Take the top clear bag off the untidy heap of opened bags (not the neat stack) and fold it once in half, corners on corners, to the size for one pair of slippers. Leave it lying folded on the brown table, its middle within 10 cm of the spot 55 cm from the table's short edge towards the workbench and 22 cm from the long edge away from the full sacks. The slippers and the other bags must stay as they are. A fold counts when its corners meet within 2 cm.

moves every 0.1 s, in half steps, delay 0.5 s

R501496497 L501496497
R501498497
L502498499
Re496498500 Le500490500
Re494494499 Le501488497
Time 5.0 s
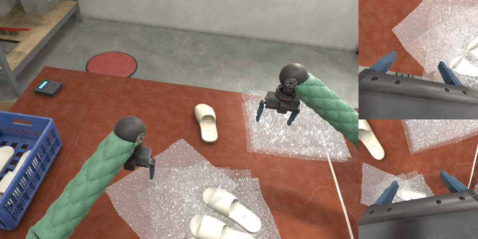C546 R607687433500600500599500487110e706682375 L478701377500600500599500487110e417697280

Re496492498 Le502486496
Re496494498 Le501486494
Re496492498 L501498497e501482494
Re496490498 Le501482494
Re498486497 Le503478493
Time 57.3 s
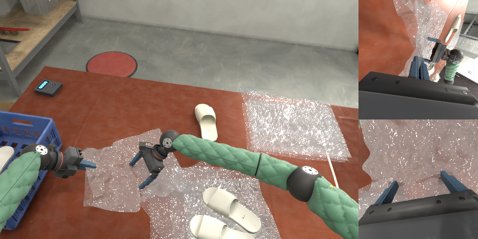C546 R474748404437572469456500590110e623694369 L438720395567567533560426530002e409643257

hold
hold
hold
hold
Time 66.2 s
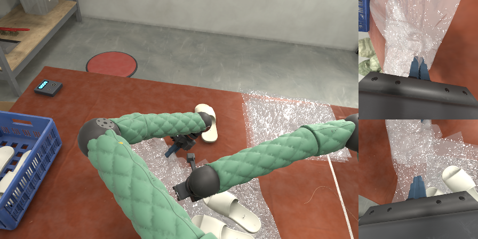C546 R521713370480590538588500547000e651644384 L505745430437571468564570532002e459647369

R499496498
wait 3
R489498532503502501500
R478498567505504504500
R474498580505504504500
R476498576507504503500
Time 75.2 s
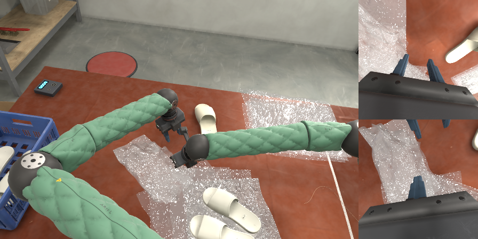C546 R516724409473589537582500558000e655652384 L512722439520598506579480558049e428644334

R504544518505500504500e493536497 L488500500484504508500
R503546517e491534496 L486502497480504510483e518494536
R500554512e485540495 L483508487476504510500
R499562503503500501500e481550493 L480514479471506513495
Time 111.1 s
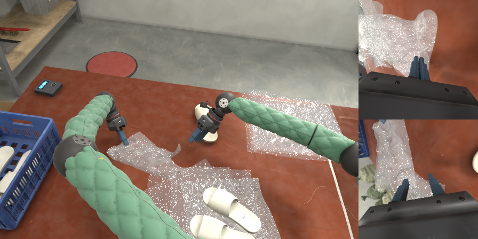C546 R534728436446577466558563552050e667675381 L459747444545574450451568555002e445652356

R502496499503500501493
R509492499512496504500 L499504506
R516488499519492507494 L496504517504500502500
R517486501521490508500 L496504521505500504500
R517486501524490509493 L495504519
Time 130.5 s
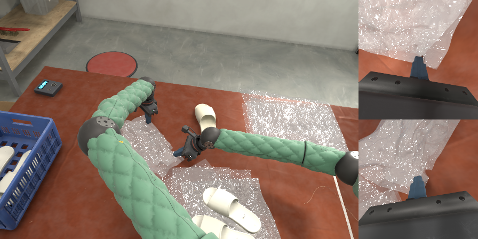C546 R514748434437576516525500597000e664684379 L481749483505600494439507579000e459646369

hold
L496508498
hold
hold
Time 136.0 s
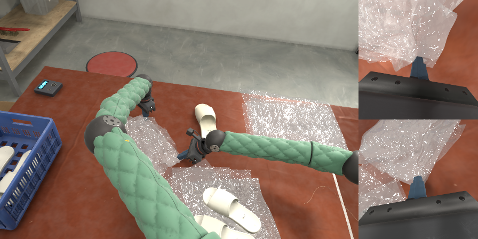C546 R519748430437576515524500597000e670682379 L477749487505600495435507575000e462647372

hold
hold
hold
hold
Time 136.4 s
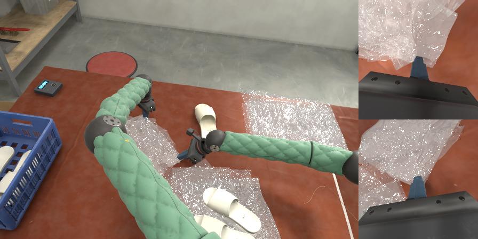C546 R519748430437576515524500597000e670682379 L477749487505600495435507575000e462647372

hold
R503504498
R503506498 L496500498
L499464498
Re489510497 L502422499e505474504
L503400489500502500500e495460496
L501408476500504500500e485466488
L497418472500504500500e482472483
L498420471500504500500
L504434460500506500500
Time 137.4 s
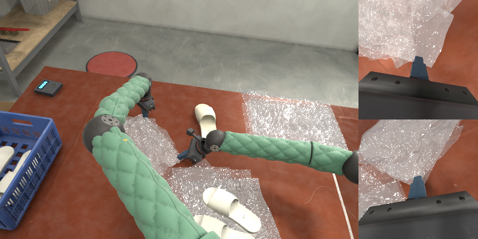C546 R519748430437576515524501597000e671683379 L477745488505600494434507575000e461647371

L507444446501506502500
L506450440504506502500
L506454445504506502500e470486467
L506472464e489492486
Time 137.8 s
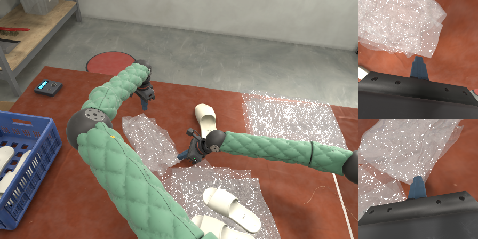C546 R519748430437576515524500597000e671682379 L477726483505600495437507577000e455635366

L503488486
hold
L502498499
L502496499500502500500
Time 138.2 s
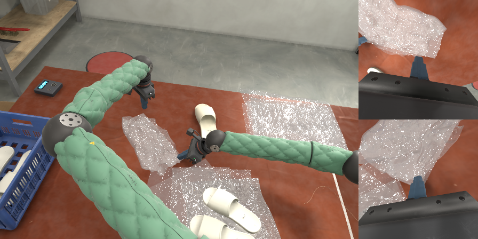C546 R519748430437576515524501597000e671682379 L478714472503600497440504580000e445629355

L501496497
L513508487
L538528470501502502500
L554542458503504501500
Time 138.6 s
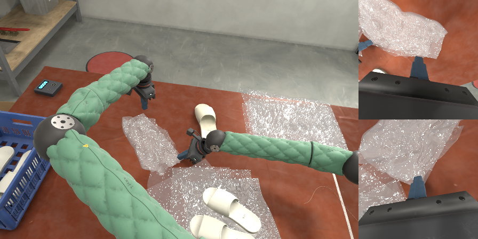C546 R519748430437576515524501597000e671683379 L478712469503600497441504580000e442627352

L556544454503504501500e501516506
L556546454503504501500e505512509
L559544454504504502500e507514512
L553548460501506502500e512516516
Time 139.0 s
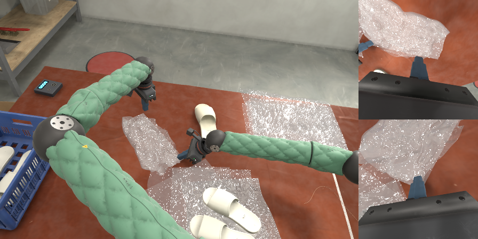C546 R519748430437576515524501597000e671682379 L481714468502600497442504581000e442628351

L545556466500506500500
L539560471500506500500
L535560474500508500500
L528554481
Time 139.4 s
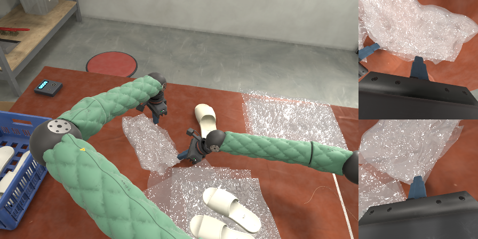C546 R519748430437576515524501597000e671682379 L493725458501600499444501583000e440629349

L513540490
L503530498e517514520
L500528500
L494520506503502501500
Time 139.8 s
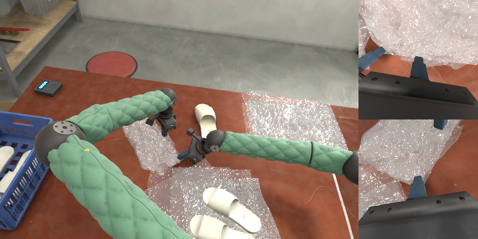C546 R519748430437576515524501597000e671683379 L503738452500600500448500586000e441633351

L486508516507504503500
L481500523509506506500
L481500526510506508500e509522511
L479500527511506510500e503532505
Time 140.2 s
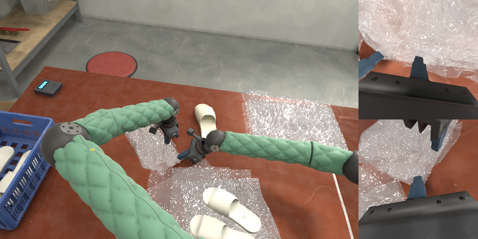C546 R519748430437576515524501597000e671683379 L505747450500600500450501586000e443636354

L479500527512506509500e504524507
L479500527511506507500e513508513
L481500526512504509500
L479498527512502509500
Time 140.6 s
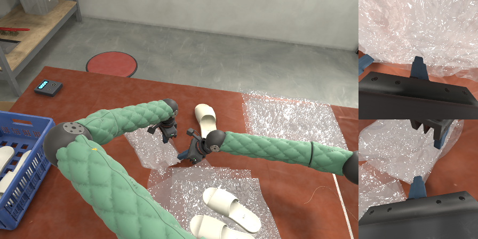C546 R519748430437576515524500597000e671683379 L502749454497600504453495588000e444637355

L477500528512502509500
L477500528512502509500
L477500528512502512500
L477500528512502512500e509524511
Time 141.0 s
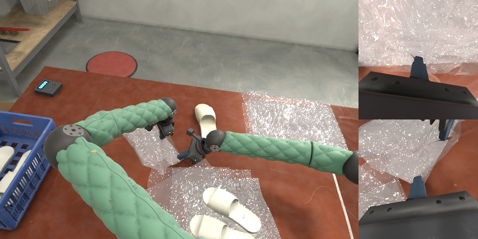C546 R519748430437576516524500597000e671682379 L498749460492599512457486589000e444640355

L479500527512502509500e504532507
L482500520510502508500
L489500509
hold
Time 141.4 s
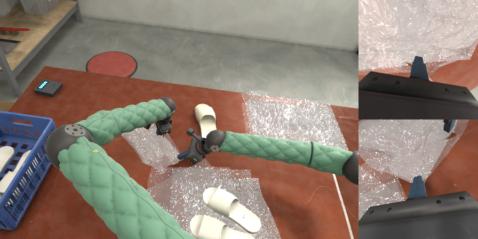C546 R519748431437576515524500597000e671683379 L494749466486597520460476588000e444640355

L497500499
hold
hold
hold
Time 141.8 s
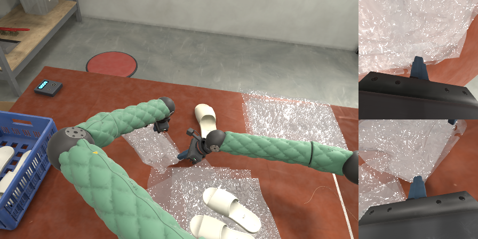C546 R519748431437576516524500597000e671682379 L490748471481594527463468587000e444643355

L500488496496496498500
L505474492492494498500
L508464490489494497500
L510462489486494499500
L506462491479490504500
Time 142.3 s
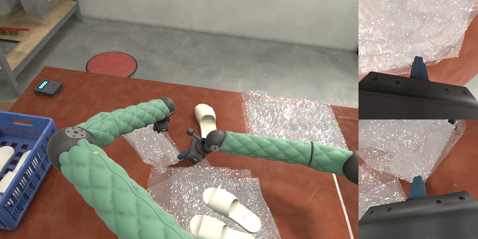C546 R519748431437576515524500597000e671682379 L490748471481594527463467587000e444643355

L507464496472486508500e552486550
L506464499470484512500
L505460497468484513500
L504462495468484513500
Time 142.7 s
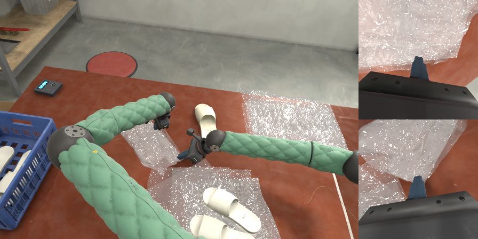C546 R519748431437576515524500597000e671682379 L491743470482596520459474587000e444641356

L505464497470486512500
L505476497481492507500
hold
hold
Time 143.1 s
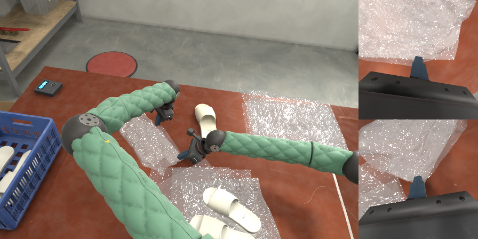C546 R519748431437576515524501597000e671683379 L492736469475597497451490586000e452637363

R501506497
L502496499
hold
L499496498
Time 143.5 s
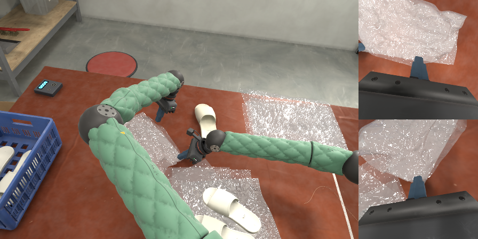C546 R519748431437576515524501597000e671683379 L493731469471593478444502583000e461636370

hold
R503506498 L499498498
hold
hold
hold
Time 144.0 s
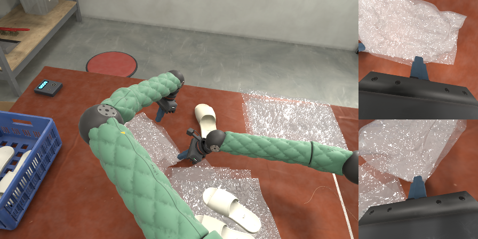C546 R519748431437576515524500597000e671683379 L493731469470593478444502583000e461636371

R501506497
hold
hold
hold
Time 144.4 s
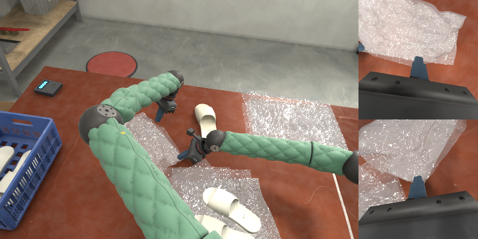C546 R519748431437576515524501597000e671683379 L492731469470593478444502583000e461636371

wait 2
L502498496502500499500
L509508492510504496500
L517518485519508493500
L519522481524508490500
L522524482526508489500e470510474
L523524484526510489500
L521520485524510490500
L521522485524510490500
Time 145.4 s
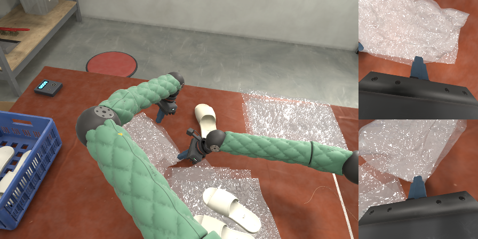C546 R519748431437576515524501597000e671683379 L494733468472594483446499584000e459636369

L520522483524510490500
L513522490522508494500
L505526497518506498500
L501526502514506501500
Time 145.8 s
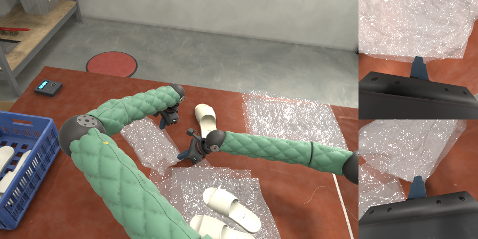C546 R519748431437576515524500597000e671683379 L498739465478598504451486586000e451637362

R503506498 L498522504513506502500
L492512514514504503500e509510511
L487500524513500506500
R501506497 L484500531511500507500e512520516
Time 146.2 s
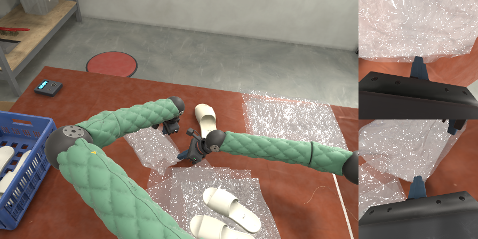C546 R519748431437576515524500597000e671683379 L502744462484596522456473586000e444641355

Re486514497 L485498533510500505500e508534509
L480498533510500505500
L480498533510500505500
L485498528508498502500
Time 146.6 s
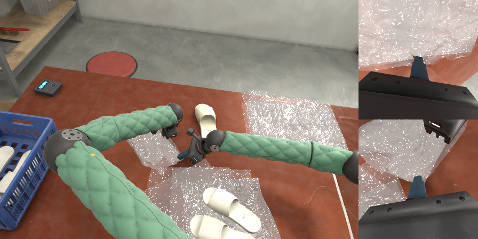C546 R519748431437576515524500597000e671683379 L500748465483593532460464584000e443643354

L485498526
L485498526503498501500
L486498523502496499500
L488498522
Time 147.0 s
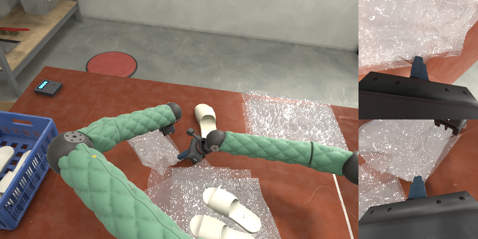C546 R519748431437576515524500597000e671683379 L496748472479590539461456581000e443646355

L488498522
L488498522502498499500
L487498524502496499500
L489498523500496500500e523508521
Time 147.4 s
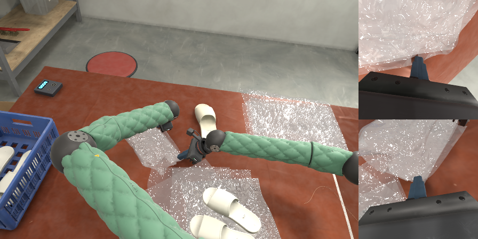C546 R519748431437576515524500597000e671683379 L493748478478589541460454579000e445647356

L489498523502496499500e523508521
L488498522e521508520
R501506497 L488498522502498499500
L493498511
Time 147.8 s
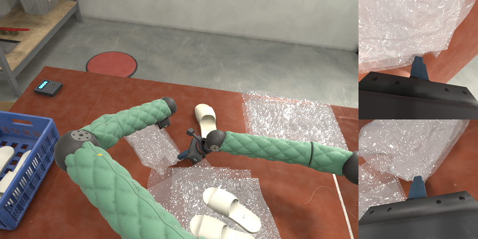C546 R519748431437576515524500597000e671683379 L490748483478589541458454578000e446648358

hold
hold
hold
hold
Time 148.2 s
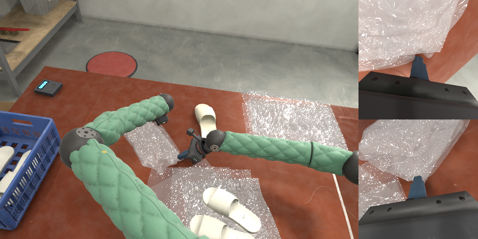C546 R519748431437576515524500597000e671683379 L488748488478589541456454577000e449648360

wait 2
L503482501496498500500
L503464501491494501500
L504454502490494499500
L500456500487494498500
L487464494482492497500
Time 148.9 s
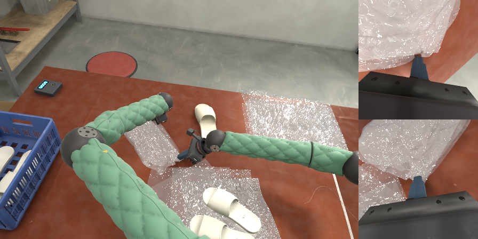C546 R519748431437576515524500597000e671683379 L487748489478588541456453577000e449648361

L475474490475490494500
Re487512498 L470476490472488493500e531500528
L470476490471488494500e537500534
L469476488470488493500
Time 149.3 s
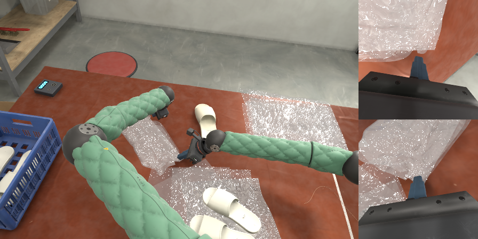C546 R519748431437576515524501597000e671682379 L487742490477591534453459578000e451646362

L471478487472490493500
L483484492483494496500
hold
hold
